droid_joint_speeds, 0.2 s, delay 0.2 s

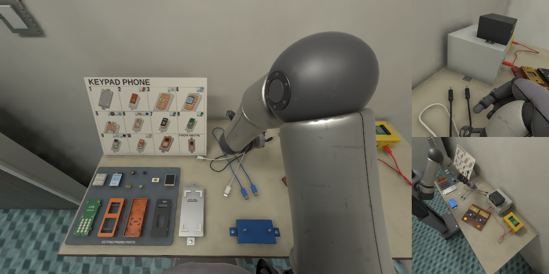R joints 140 -9 12 119 -95 -46 -154, 504 -169 90, 61 -1 -79, -2 -100 -1, 12, tips 12 22 104, 13 57 105, 6 37 62, -8 34 55. Torso joints 742. Base. Camera 125 0 587, 61 0 -79, 0 -100 0

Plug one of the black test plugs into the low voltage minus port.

[-0.20, 0.12, 0.01, -0.48, 0.65, -0.31, -0.19, 0.85, 0.000, 0.000, 0.000, 0.000, 0.000, 0.000, 0.000, 0.000, 0.000, 0.000, 0.000, 0.000, 0.000, 0.000, 0.002, 0.00]
